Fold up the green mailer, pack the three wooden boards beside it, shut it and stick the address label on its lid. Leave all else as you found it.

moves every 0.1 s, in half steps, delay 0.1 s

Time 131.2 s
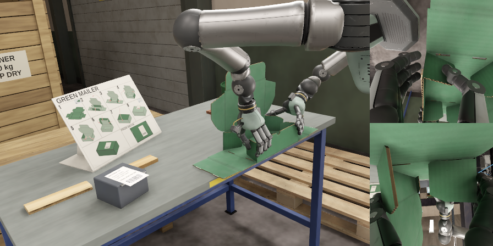C519 R586619573433547443564499424126t500408633i523582641m500584640r477582641e692534592 L551620523515598508437503577035t500527644i523474646m500474646r477474646e503513463

L521498506t500486496i500507498m500507498r500508498
R498502493502500501500 L518498504t500485495i500507498m500508498r500508498
L514498503t500491497i500504499m500504499r500504499
R500504496 L513500500t500494498m500503500r500503500
L511498500t500500501i500500501m500500501r500500501
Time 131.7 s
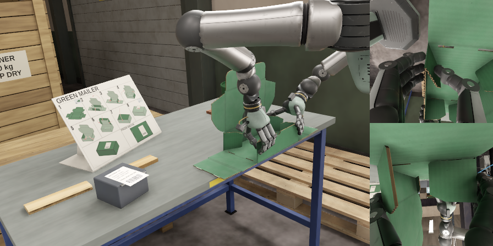C519 R585619572433547442565499424126t500408633i523582641m500584640r477583641e692534592 L555620525516598508437503577012t500512640i523482644m500482644r477482644e505514466

L509498499t500496500i500505500m500505500r500504500
L507500498t500497500i500504500m500504500
L507500498t500494498i500505499m500505499r500505499
L505498498t500492497i500505499m500505499r500505499
Lt500492497r500504499
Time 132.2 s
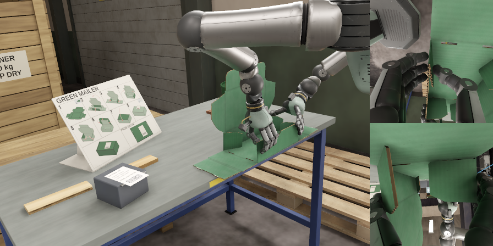C519 R585619572433547442565499424126t500408633i523583641m500584640r477583641e692534592 L557620525516598508437503577005t500510640i523487644m500487644r477487644e505514467

Rt500516509m500495503r500486506 Lt500492497i500505499m500505499r500505499
Lt500496499i500503500m500503500r500503500
Lt500494498i500504499m500504499r500504499
Rt500515508i500490504m500495502r500487506 Lt500497499i500502500m500502500r500502500
Rt500514508 L501500496t500499500i500501500m500501500r500501500
Rt500513508m500496502 L503500497i500500499m500500499r500500499
Rt500513507 L506500500498500499500t500500499i500500499m500500499r500499499
Ri500491504 L507502503496498499500t500498499r500500499
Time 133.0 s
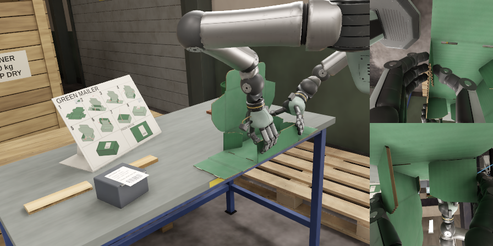C519 R585619572433547442565499424126t500408633i523583641m500585640r477583641e692534592 L557620525516598508437504577006t500511642i523487644m500487645r477488644e505514468

L504500501t500499499
Rt500512507r500488505 L496500499t500500499i500498500m500498500r500498500
Rr500487505 L493500497t500504500i500495501m500494501r500494501
Ri500490504 L489500496t500505501i500497501m500496501r500496501
L487500495t500508501i500495501m500494501r500495501
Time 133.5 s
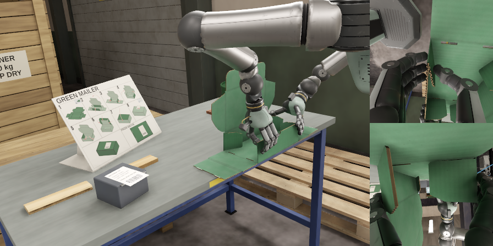C519 R585619572433547442565499424126t500408633i523583641m500585640r477583641e691534592 L556620525516598507436505577013t500514642i523484645m500483645r477483645e505515468

L488500493t500508502m500497501r500497501
L486498493t500512502i500493501m500494501r500494501
Rt500514508r500487506 L483498489501500498500t500511503i500496501m500497501r500496501
L474500484503500497500t500513502i500493501m500494501r500493501
L468500477506500496500t500506501i500496500m500496500r500496500e483494455
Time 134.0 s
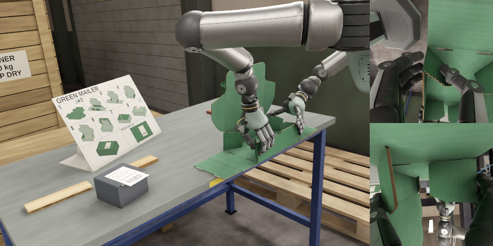C519 R585619572433547442565499424126t500408633i523583641m500585640r477583641e691534592 L551620523517598508436505577034t500529645i523476646m500477647r477477646e503514462

L465500468509500493500t500501500i500496500m500496500r500496500
L460498459511500489500t500499500i500497500m500496500r500497500
Rt500513508 L446496446511496487500t500501500i500496500m500495500r500495500
L432492436508486484500
Rt500512507 L436492444501464475500
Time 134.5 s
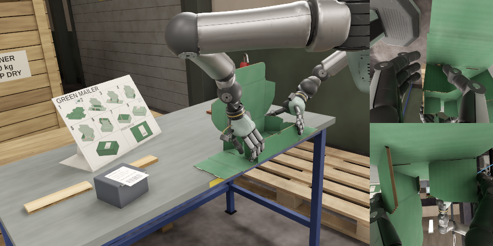C519 R585619572433547443565500424126t500407634i523583641m500585640r477583641e691533592 L536619509529594518430507571043t500531645i523470646m500470647r477470646e498515436

Rt500511506i500491504m500497501r500488505 L447492459494440466500
Rt500510506i500492504m500498501 L458492469487424461500
Rr500489505 L461492473486414456500
Ri500491504r500488505 L462494471485410454500
L464494471485412454500
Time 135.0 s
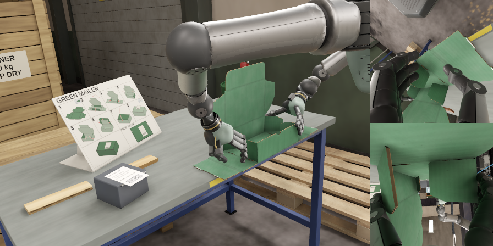C519 R585619572433547443565500424126t500407633i523583641m500585639r477583641e691534592 L526617502543583534410542511044t500532645i523470646m500469647r477469646e502519411

L465492474487414455500
L467494473486414456500
L467498473486416456500
L469504474489424460500
L476516478493448474500
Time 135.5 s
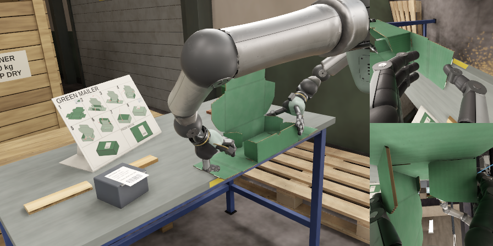C519 R585619572433547443565499424126t500407633i523583641m500585639r477583641e691534592 L516616495538572558453569445044t500532645i523470646m500469647r477469646e509521392

L486524486496474488500
L494518493498488495500
hold
hold
hold
L500508500
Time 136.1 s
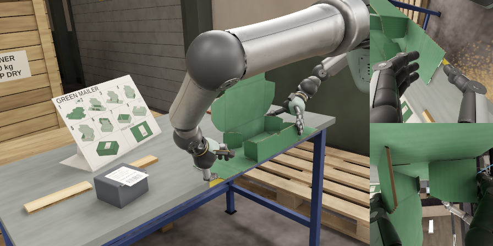C519 R585619572433547443565499424126t500407633i523583641m500585639r477583641e691534592 L514620494535571561465571438044t500532645i523470646m500469647r477469646e510521391

L499518497
L498532495
L496538494e486508525
L497534497e490508522
L498522499e495510513
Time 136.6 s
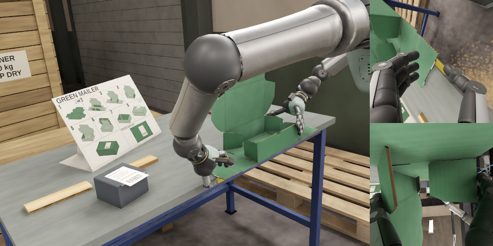C519 R585619572433547442565499424126t500407633i523583641m500585639r477583641e691534592 L512627493535571561465571439044t500532645i523470646m500469647r477469646e508523395

L512514502e496508509
L520502514e493500514
L531496526e491502518
L539496534e493508519
L534498528
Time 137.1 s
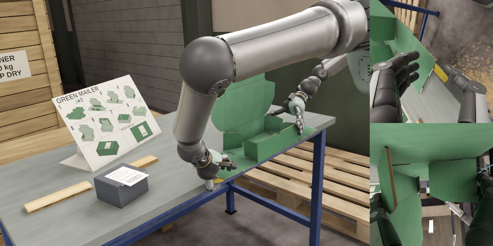C519 R585619572433547442565499424126t500407633i523582641m500585639r477583641e692534592 L517630497535571561465571439044t500532645i523470646m500469647r477469646e506525399

L525496518
L514486509503502499500
L504474500503506499500t500502500i500498500m500498500r500499500
L501464496507516505500t500503500i500497500r500498500
L505462493511526511500t500503500m500498500
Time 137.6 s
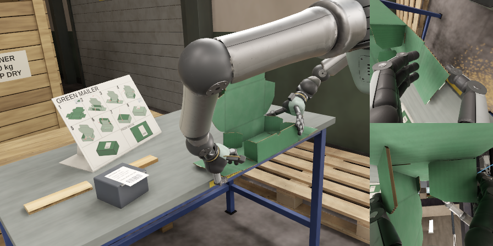C519 R585619572433547442565499424126t500407633i523582641m500585639r477583641e691534592 L522626500537570561462571441046t500533645i523469646m500469647r477469646e506524398

L510470491519538524500t500503500
L514480490526546538500
L517486489530550545500
L518488487530550550500
L518488487530550550500
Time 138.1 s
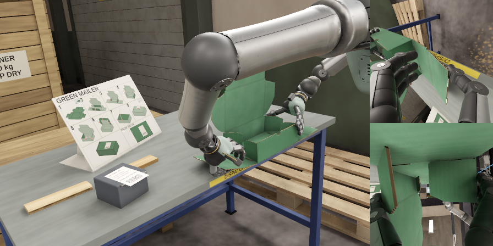C519 R585619572433547443565499424126t500407633i523582641m500585639r477583641e691534592 L525620498540569561424562479051t500536645i523467646m500467647r477468646e509522393

Rt500509506i500492504r500489505 L517486489531552548500t500499499
L517480494532554546500
L516478497528554545500t500498500
L515480499523546536500t500498500
Rt500508505i500493503m500499501r500490505 L511484500516532525500t500497500
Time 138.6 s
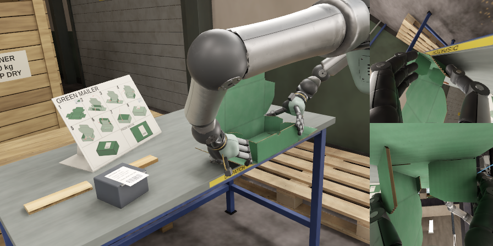C519 R585619572433547443565499424126t500406633i523583641m500585639r477583641e691534592 L529615496539569561409522534051t500536645i523467646m500467647r477468646e511521390

Rt500507504i500494502m500499500r500491504 L506492500508516514500
Rt500506504m500499500 L503496499502506505500
Ri500495503r500491504 Lt500497500
Rt500509505i500493503m500498501r500490504
Rt500511507i500492504m500497502r500488505
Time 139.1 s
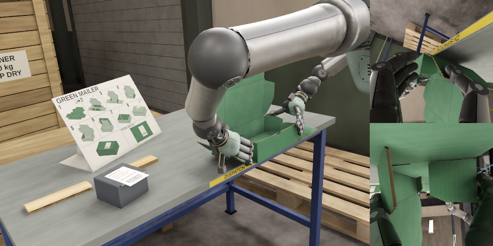C519 R585619572433547443565499424126t500406632i523583641m500585639r477583641e691534592 L530614496540569560412512545049t500535645i523467646m500467647r477468646e511520389

L502498501502502501500
Rt500513507i500491504m500496502 L507494505507514511500
L511488511515528523500
Rt500511507m500497502 L511480521523546534500i500501500m500501500
Rt500512507m500496502r500487506 L511478528530560545500t500498500m500502500r500501500
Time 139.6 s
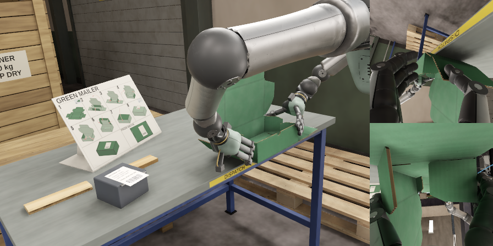C519 R585619572433547442565499424126t500407633i523583641m500585639r477583641e691534592 L531612497541569559419498558048t500533645i523467646m500467647r477468646e510520391

Rt500515509i500489505m500495503r500486506 L509482533535566549500m500501500e477494538
Rt500515508i500490504m500496502 L506486536537568550500t500494499i500503500m500503500r500503500
Rt500514508r500487506 L499492536537566550500t500488497i500507499m500507499r500507499
Rt500513508i500491504 L499498536539566551500t500483495i500510498m500510498r500510498
L498496540539566549500t500504501i500501500m500500501r500500501
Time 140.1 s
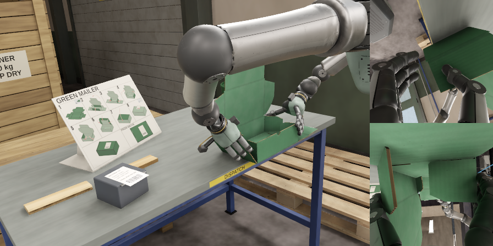C519 R585619572433547443565499424126t500407633i523583641m500585640r477583641e691534592 L532609507544570556479447582034t500524643i523472646m500473646r477472646e505519401

L497496542539564549500t500510503i500498501m500498501r500498501
Rt500512507i500492504m500497501r500488505 L498496544539564549500t500514504
Rt500512507m500498501 L506496547540562547500t500513504m500499500e484490554
Rt500512507 L510496547533552542500t500512503e484492554
Rt500515509i500490504m500495503r500484507 L513498539522536532500t500510502
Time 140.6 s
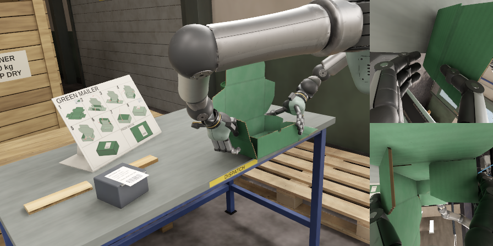C519 R586619573433547443564499424126t500405631i523584641m500587638r477586640e692533592 L530608518546569556549428548038t500529645i523472646m500473647r477472646e501518412

Rt500522512i500488505m500488506r500487506 L512500524508518518500t500507501
Rt500521512i500489505m500488506r500487506
R493504485t500516510i500491504m500490505r500489505 L511498504t500503500
Rt500516510 L511498504497500503500
L509498504t500502500
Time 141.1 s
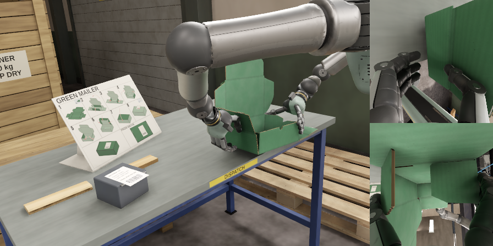C519 R586619573433546442565499424126t500405631i523585640m500587638r477587638e692533592 L531608522546569556562430536043t500533646i523472646m500472647r477472646e501518415

Lt500502500
L506500500496496500500t500503499i500498500m500497500r500498500
L507500494491490495500t500504499i500497500r500497500
L506500485485480488500
L503500474477466476500
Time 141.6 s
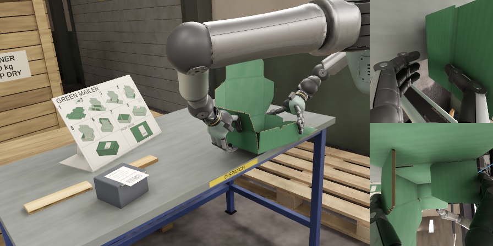C519 R586619573433546442565499424126t500405632i523585640m500587638r477587638e692534592 L531608521546569555558429540045t500533645i523470646m500470647r477470646e501519413

L503500463468454467500t500504500i500498500m500498500r500498500
Rt500515508i500490504 L503500458465450461500
Rt500516509m500491505 L505500459466448460500t500502500
Rt500517510i500489505 L505500463466446460500
Rt500518510m500490505r500490505 L506500466468448460500
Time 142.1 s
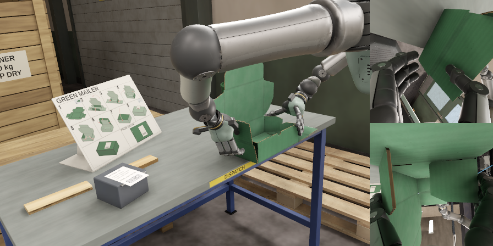C519 R585619572433547443565500424126t500407633i523584640m500586639r477585640e691534592 L532609511545570555507435576050t500536645i523468646m500468647r477468646e504520403

Ri500488505 L506502468468446460500t500499500
Rt500513508i500491504m500492504r500492504 L505500470470448461500
Rt500504502i500497501m500497501r500497501 L500502477477460470500
Rt500500499i500501500m500501500r500500499 L498504482484474479500t500499500
L499504491492486488500t500498500
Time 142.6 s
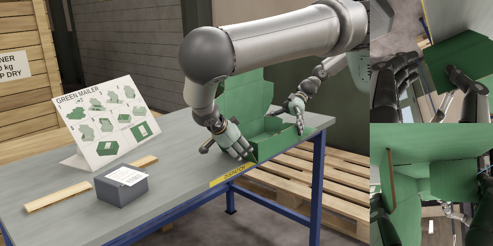C519 R585620572433547443565500424126t500406632i523585640m500587639r477585639e691534592 L532610503544570557452465580049t500536645i523468646m500468647r477468646e507520396

Rt500501501
Rt500500501i500498500m500497501r500501500 L503498499
Rt500503502i500496501m500495502r500498501
Rt500507505i500495503m500494503r500496503
Rt500506504i500497502m500496502r500496502 Lt500499500
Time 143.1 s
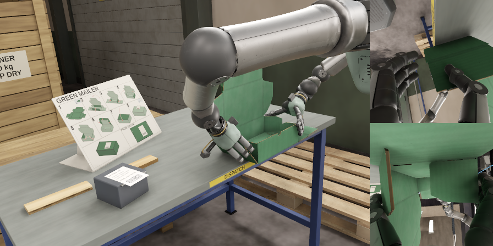C519 R585620572433547443565500424126t500405632i523584640m500586639r477586639e692534592 L532610503544570557450467580048t500534645i523468646m500468647r477468646e507520396

Rt500506504i500496502
Rt500504502i500497501m500497501r500498501
Rt500501501i500499501m500499501r500500501
Rt500499500i500501500m500501500r500501500 L503498499501502503500t500498500i500501500m500501500r500501500
Rt500499499r500501499 L506496502505510508500t500497500m500502500
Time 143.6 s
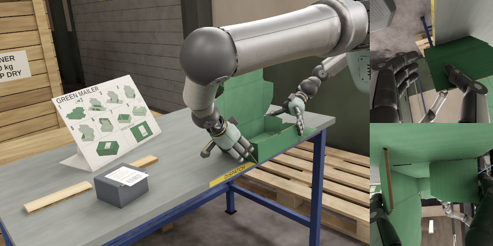C519 R585620572433547443565500424126t500405632i523585640m500587638r477587639e692534592 L532610503544570557450466580047t500533645i523468646m500468647r477468646e507520396

Ri500500499m500500499 L508494507513520518500t500493499i500503500m500504500r500503500
L504494517522534527500t500499500i500501500m500501500r500501500
Rm500499500 L500496523527546536500t500499500i500501500m500501500r500501500e484494532
L498496529530552539500t500501500i500501500r500501500
Rt500499500i500501500m500501500r500501500 L498496533532554540500t500502500
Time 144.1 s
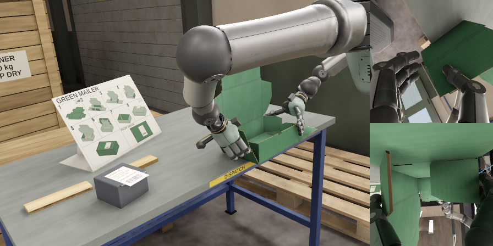C519 R585620572433547443565500424126t500404630i523586639m500588637r477587638e692534592 L532609508544570556492441580041t500529645i523470646m500471647r477470646e505519401

Rt500502502i500499501m500499501r500499501 L499498532532552540500
Rt500504503i500498501m500498501 L498498533531552542500t500500501i500501500m500501500r500501500
L499496536532550540500t500498500m500502500
Ri500497502m500497502r500497502 L503496537531548537500t500494499i500503500m500503499r500502500
Ri500498501m500498501r500498501 L503496531525536531500t500501500i500501500m500501500r500501500
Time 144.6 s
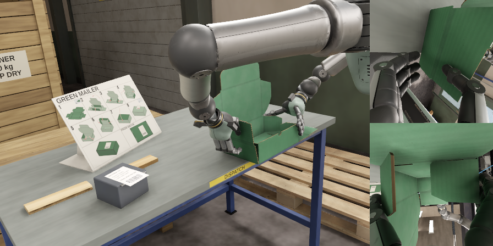C519 R585620572432547443564500423126t500404631i523586639m500588638r477588638e692534592 L532608518546570555550429549037t500527644i523472646m500472647r477471646e501519411

Rt500503502 L502496522518524522500
Rt500502501i500499500m500499500r500499500 L504498512509512510500t500505501
hold
Lt500504501
Rt500504504i500498502m500498502r500498502
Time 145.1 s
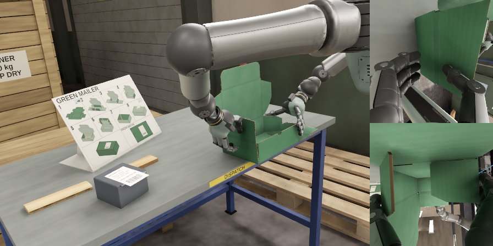C519 R585620572432547443564500423126t500404630i523586639m500588637r477587638e692534592 L532608521545570556562431537039t500529645i523472646m500472647r477472646e501519414

Rt500507506i500496503m500496503r500496503 Lt500503501
Rt500509506i500495503m500495503r500495503 L507496503t500503501
Rt500506504i500497502m500497502r500497502 L514492507
Ri500497502m500497502r500497502 L520490514
Rt500502501 L525490518t500501500
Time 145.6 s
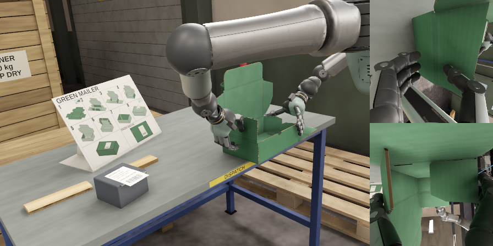C519 R585619572432547443564500424126t500407633i523585640m500587639r477586639e692534592 L534607523545570556561431537040t500530645i523472646m500472647r477472646e500519415

Rt500501501i500498501r500498501 L527498519t500499500e493498531
Rt500501501m500498501 L526508521499500502500t500499500i500501500m500501500r500501500
Rt500501501i500499500m500499500r500499500 L523518517t500498500m500502500
Rt500501501i500501500m500501500r500501500 L521526512497500503500t500496499i500503499m500504499r500503499
Rt500501500i500501499m500501499r500501499 L516530508489498511500t500491498i500505499m500506499r500505499
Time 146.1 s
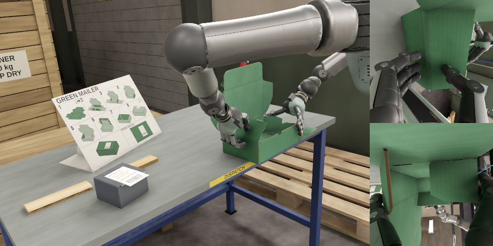C519 R585619572433547443565500424126t500405632i523585640m500587638r477587639e692534592 L540610528544571555562432538034t500527644i523473646m500474646r477473646e499520423

Rt500500499i500501499m500501499r500501499 L511530504485496518500t500489497i500506499m500506499r500506499
Rt500499499i500502499m500501499r500501499 L508524501480494525500
Rt500498498i500503498m500503498r500503498 L507516498477494528500t500503501i500498501m500497501r500498501
Rt500498498 L505514498478494524500t500505502
L504512500483496517500r500498501
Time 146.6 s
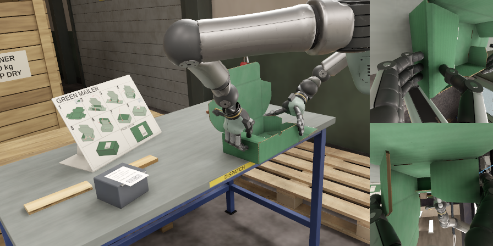C519 R585620572433547443565500424126t500403629i523588638m500590636r477590637e692534592 L542614529526586544572452551030t500525644i523476646m500476646r477476646e498517435

L504512500486496514500t500504502m500499500
L503512497486496514500i500500501
Rt500501501 L503512497482496519500
L504512500481496523500t500500501i500501500
Rt500501502 L504512500482496519500t500498500
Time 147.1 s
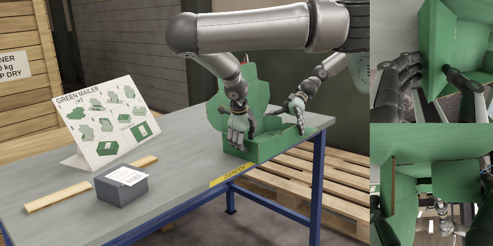C519 R585620572433547443565500424126t500401628i523589637m500591636r477591636e692534592 L543617529512594532576471559036t500529646i523475647m500475646r477475646e500514450

Rt500502502 L501510498486496516500
Lt500497500
Rt500502502 Lt500497500
Rr500499500 L498502495t500497500
Lt500496499
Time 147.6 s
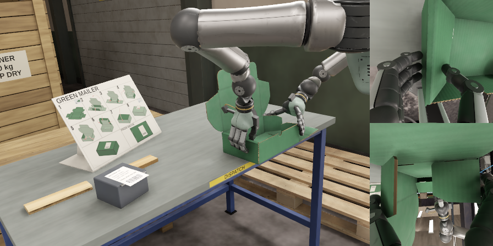C519 R585620572432547443564500424126t500402629i523589637m500591636r477591636e692534592 L543618530505596527576479561035t500528646i523476647m500475646r477475646e502512457

Rt500502501r500499501
Li500501500m500501500r500501500
Rt500502501 L501504498496500505500
L501506498492498510500t500497499
Rr500498501 L503510499486498516500e525488571
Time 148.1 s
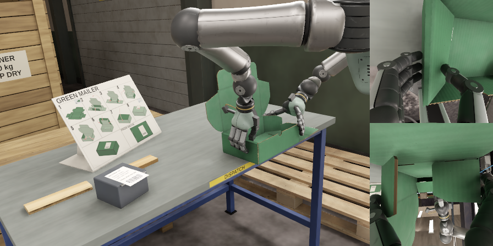C519 R585620572432547443564500424126t500403630i523589637m500591636r477591636e692534592 L543618530501597524577483562032t500526645i523476647m500476646r477476646e503512460

L504512500482496521500
L504512501483496522500t500498500
Rr500498501 L503510499487496517500t500498500
L501506498493498508500
L500504496497500503500m500501500
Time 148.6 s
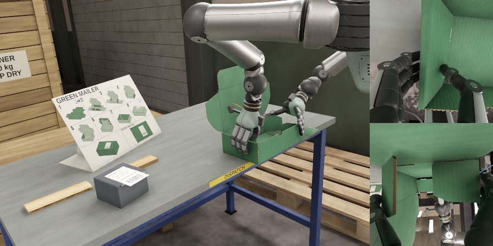C519 R585620572432547443564500424126t500403630i523589637m500591636r477591636e692534592 L544621530486598512576503565030t500524644i523476647m500476646r477476647e510510477

L500502496r500501500
hold
Lt500500501i500502500
L500504496496498505500t500499500
L500510496489496511500t500493498i500504499m500504499r500504499
Rt500501500 L500514496486496516500t500494498m500503499r500503499
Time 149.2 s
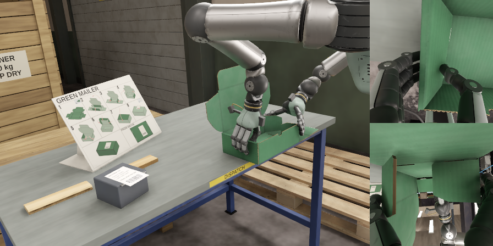C519 R585620572432547443564500423126t500403630i523589637m500591636r477591636e692534592 L544621530484598509575506566029t500524645i523477647m500477646r477477647e513510481

Rt500501500r500498501 L500514496487498517500
Rt500499500 L499514497491498512500t500497500i500503500m500502500r500502500
Rt500499500 L496514499493498506500t500497500m500502500r500502500
Rr500498502 L497510497t500496500i500503499m500503500r500503500
Lt500495499i500504499m500503500r500503500
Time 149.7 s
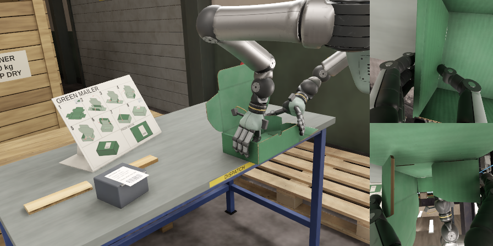C519 R585620572432547443564500423126t500402629i523589637m500591636r477590636e692534592 L543625530474596500572520566021t500519643i523480646m500480646r477480646e519513490

Lt500494498i500505498m500504499r500504499
Lt500493498i500506499m500505499r500505499
L498502495507502494500t500492498
L498500493514504486500m500505499r500505499
Rt500501501r500497501 L496500492516504480500t500491497i500507498m500506498r500506498
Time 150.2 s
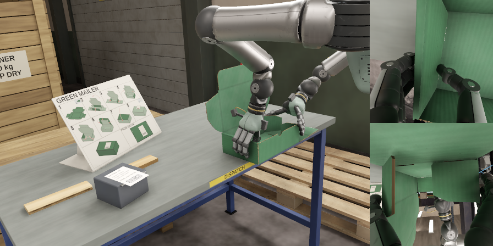C519 R585620572432547443565500424126t500402629i523589637m500591636r477590637e692534592 L543625529478597505574513566019t500518644i523481646m500481646r477481646e515512485

L496500492517504478500t500489497i500507498
L498498493518506479500t500488496m500506499
Rt500501500 L498496493518506479500t500487495i500506498r500505499
Rr500498501 L498496493519504477500t500486494i500507498m500506499r500506499
L498498493519504477500t500485494i500508498m500506498
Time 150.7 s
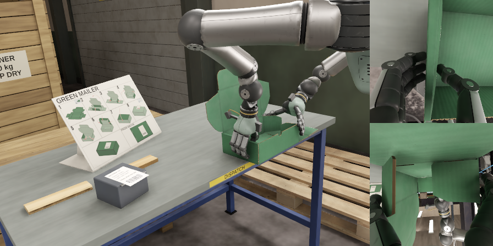C519 R585620572432547443565500424126t500403630i523589637m500591636r477590636e692534592 L543625528498598521577488563015t500517644i523484645m500484646r477484645e504514464

L496498492515504482500
L496496494511504487500t500484493i500508498m500507498r500506498
L497496497508502490500
L497498497507502494500t500484492i500508497m500507498r500507498
L498498495503500499500t500483492i500508497m500507498
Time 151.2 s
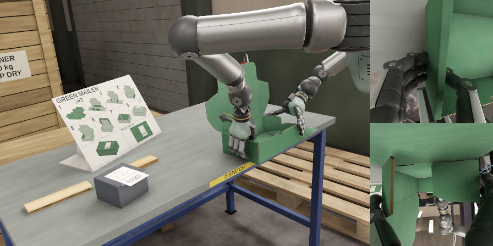C519 R585620572433547443565500424126t500403629i523589637m500591636r477590636e692534592 L541624528509595530576474559008t500513643i523487645m500487644r477487644e500517451

Rr500499501 L500500496499500502500
Lt500484492i500508498m500507498r500507498
Lt500484492i500509498m500508498
Rt500500501 Lt500483491i500510497r500508498
Lt500482491i500510497m500509497r500508498
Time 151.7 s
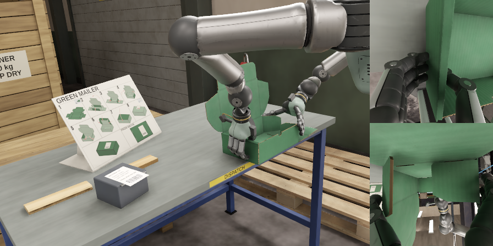C519 R585620572432547443564500424126t500403629i523589637m500591636r477590637e692534592 L541625527508595529577475559005t500511643i523488645m500488645r477489645e500517452

Lt500483492i500509497m500508497
L500498496500498500500t500493497i500504499m500503499r500503499
L500498494499496502500t500502501i500498501m500497501r500498501
L500498494497498503500t500491496i500504499m500503499r500503499
L501498496496500505500t500479490i500510497m500509497r500509497
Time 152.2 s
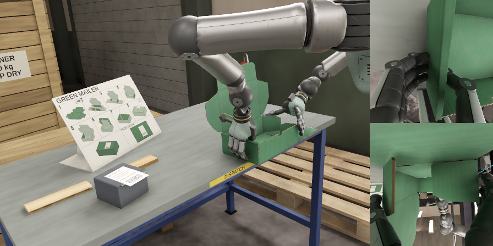C519 R585620572432547443564500424126t500403630i523589637m500591636r477590637e692534592 L541625526507596528576477561008t500513644i523488646m500487645r477488645e501516453

Rr500499500 L503502499492498510500t500474485i500513495m500513495r500513495
L502504501485496518500i500513494e521484576
Rt500501500 L504506501479494522500i500514494m500513495r500513495
L504506501478494524500t500479489i500512495m500511496r500511496
Rt500500499 L502506501486496516500t500491496i500505498m500505498r500505498
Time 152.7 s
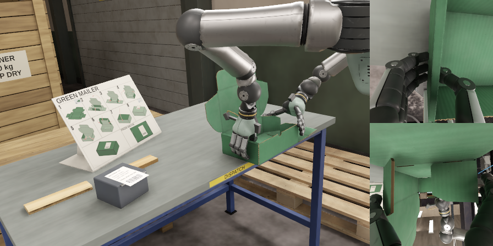C519 R585620572432547443564500424126t500404630i523589637m500591636r477589636e692534592 L542625527490598514576498565003t500510642i523488645m500488645r477489645e507513471

Rr500501500 Lt500501501i500501500m500501500r500501500
Lt500502501i500500499m500500499r500500499
Lt500502501i500500499
Lt500501500i500499500m500499500r500499500
Lt500502499i500497500m500497500r500497500
